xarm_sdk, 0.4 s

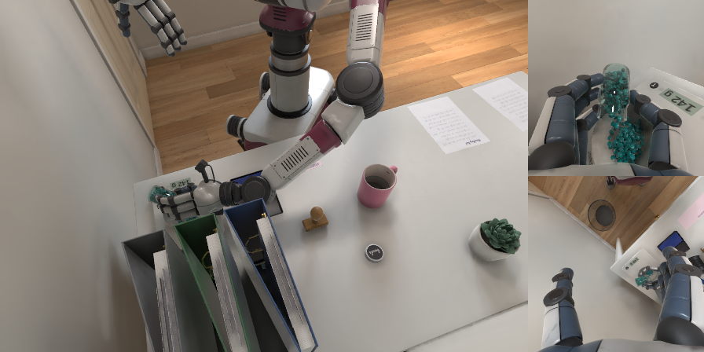R 511 -135 350, 0 0 -100, 0 100 0, 126, tips 0 -75 145, 23 74 147, 0 74 147, -23 74 147. L 753 -3 81, 41 -90 -18, -83 -28 -48, 36, tips 0 25 144, 23 -25 147, 0 -28 147, -23 -7 144. Camera 969 422 729, -48 -31 -82, -45 89 -6
right.set_servo_cartesian([510.8, -134.5, 349.8, 180.0, 0.1, -180.0])
right.set_gripper_position(850)
right.move_thumb(0.0, -75.3, 145.1)
right.move_index(23.0, 73.6, 146.7)
right.move_middle(0.0, 73.6, 146.7)
right.move_ring(-23.0, 73.6, 146.7)
left.set_servo_cartesian([752.6, -3.3, 81.0, -111.2, -59.3, -137.2])
left.set_gripper_position(243)
left.move_thumb(0.0, 25.4, 144.1)
left.move_index(23.0, -25.3, 147.0)
left.move_middle(0.0, -28.3, 146.8)
left.move_ring(-23.0, -7.3, 144.3)

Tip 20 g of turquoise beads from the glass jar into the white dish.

right.set_servo_cartesian([510.6, -134.6, 349.8, 180.0, 0.1, -180.0])
left.set_servo_cartesian([753.6, -10.6, 80.8, -109.9, -59.5, -138.3])
left.set_gripper_position(144)
left.move_thumb(0.0, 4.4, 136.4)
left.move_index(23.0, -11.0, 142.9)
left.move_middle(0.0, -14.1, 143.7)
left.move_ring(-23.0, -2.6, 142.1)
